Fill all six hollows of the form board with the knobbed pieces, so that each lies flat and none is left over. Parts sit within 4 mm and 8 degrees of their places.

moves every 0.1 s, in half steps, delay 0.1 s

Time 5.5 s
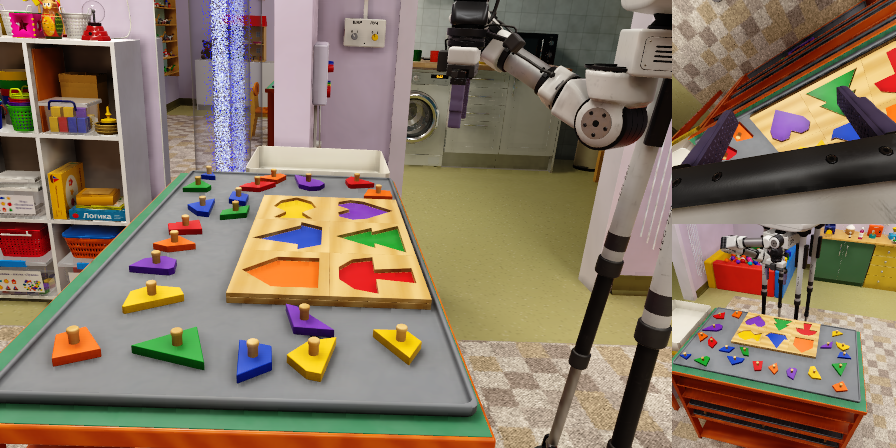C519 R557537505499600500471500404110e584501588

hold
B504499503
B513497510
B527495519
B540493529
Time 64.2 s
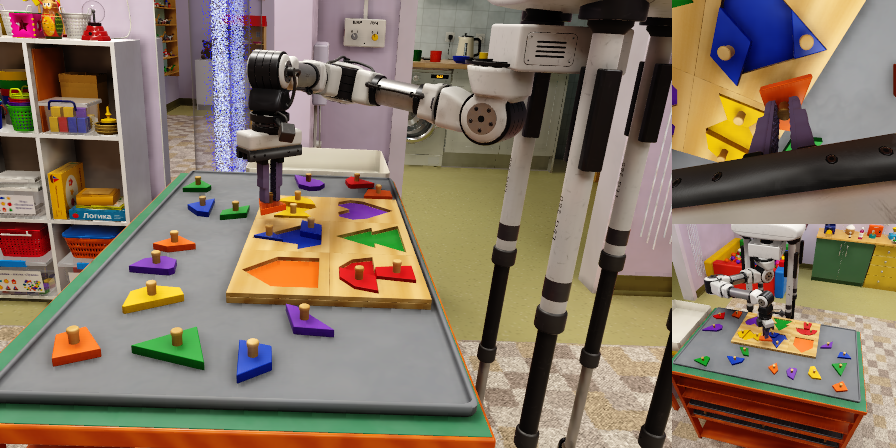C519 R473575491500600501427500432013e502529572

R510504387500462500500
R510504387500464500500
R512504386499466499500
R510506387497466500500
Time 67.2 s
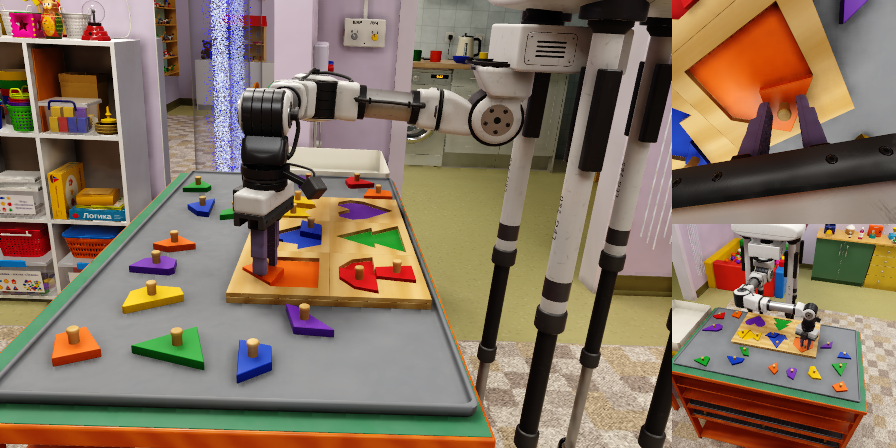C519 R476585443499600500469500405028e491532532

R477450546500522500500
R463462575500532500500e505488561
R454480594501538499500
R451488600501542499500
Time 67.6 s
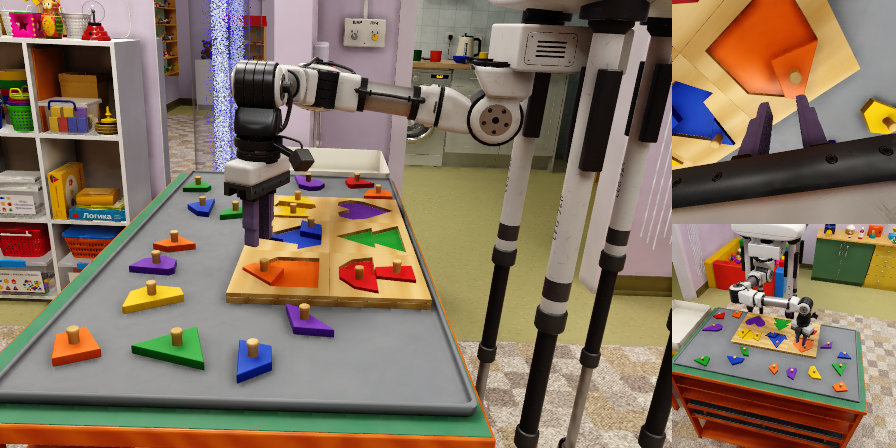C519 R471575454499600500452500412028e492528544

R451494603500544500500
R449496604500544500500
R448500603500546500500
R449500601500546500500
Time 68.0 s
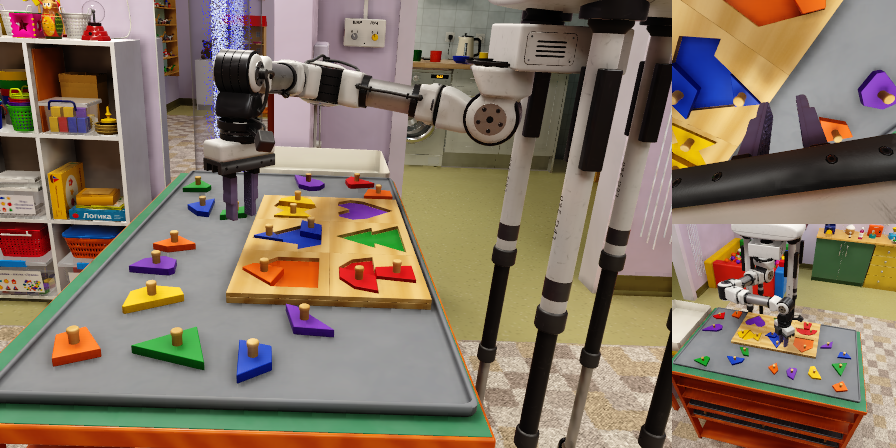C519 R462574473500600500430500428028e495528557

R451502603500546500500
R451502603500546500500
R449504601501546501500
R449506601503546500500
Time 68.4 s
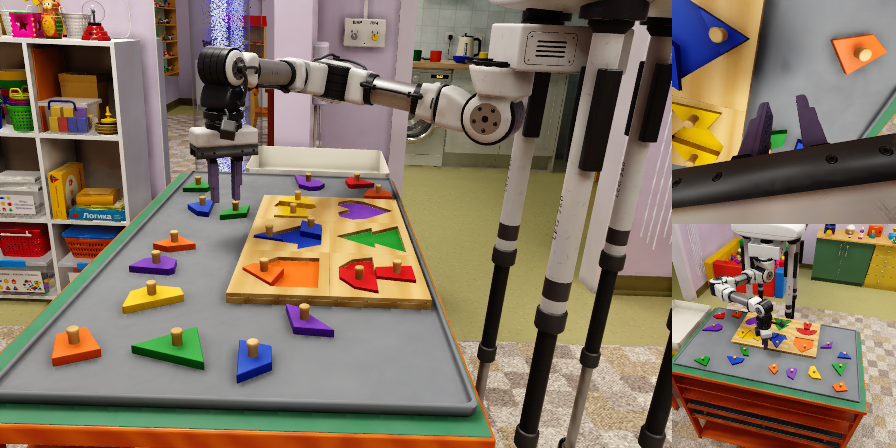C519 R450574498500600500409500460028e502528573

R449508601501544499500e522512542
R451508600500540500500
R454512594500536500500
R460514583501532501500
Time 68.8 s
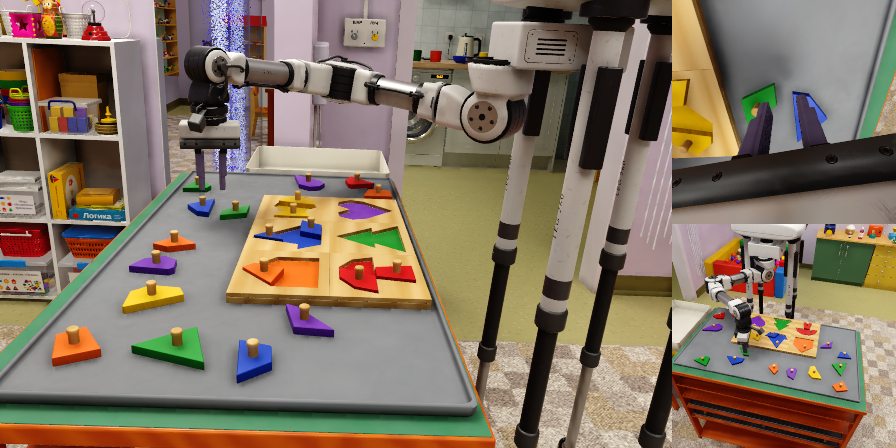C519 R440576519500600500401500490028e506530581

R471514560501522501500
R482510536500512500500
R491506517
hold
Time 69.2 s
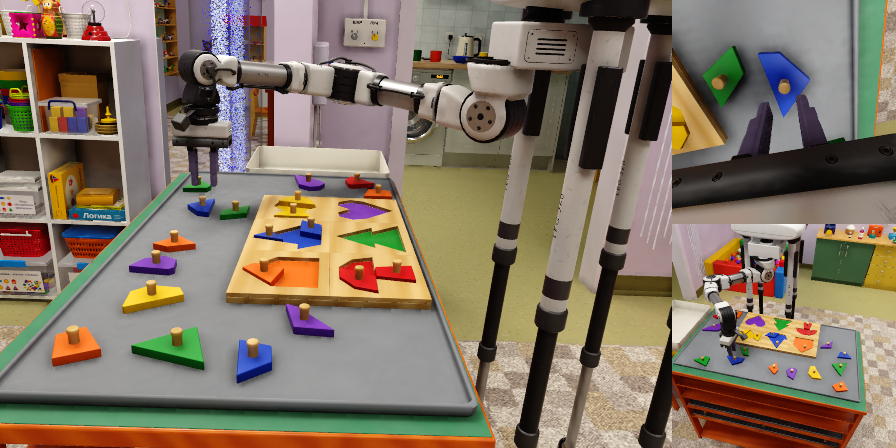C519 R435578530500600500400500503028e508530583

hold
hold
hold
R499516484
R500534470
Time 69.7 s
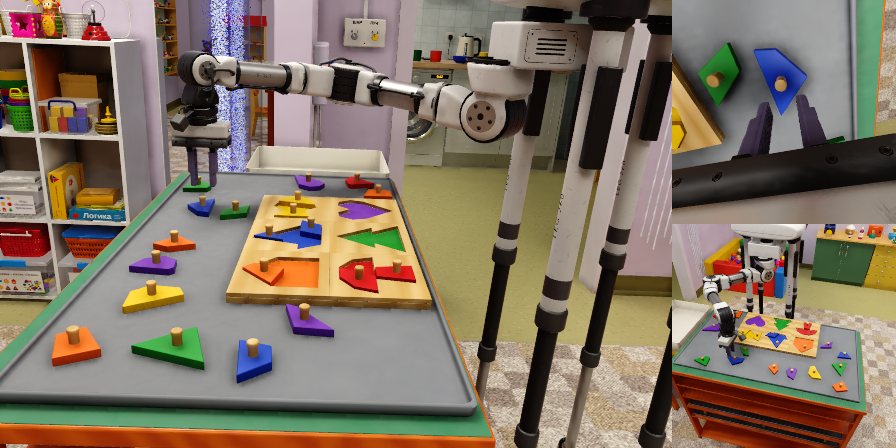C519 R435578531500600500400500504028e508530583

R500544473
R500538489
R500522497
hold
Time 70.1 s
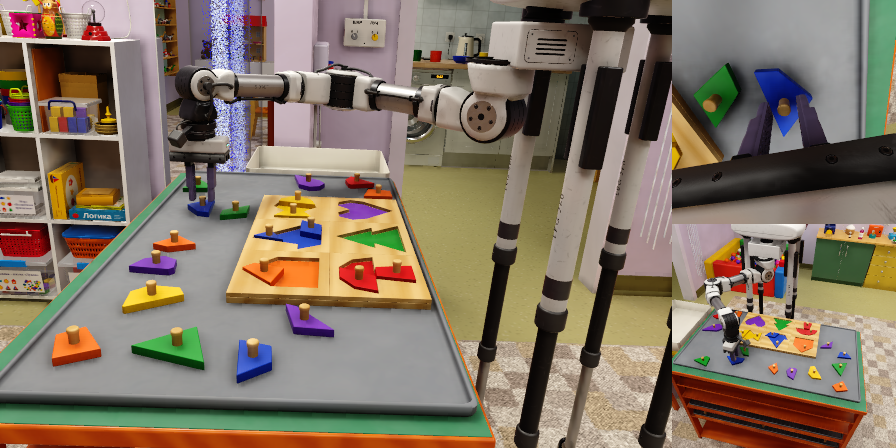C519 R435587526500600500400500504028e506534581

hold
R500500500500500500472
hold
hold
hold
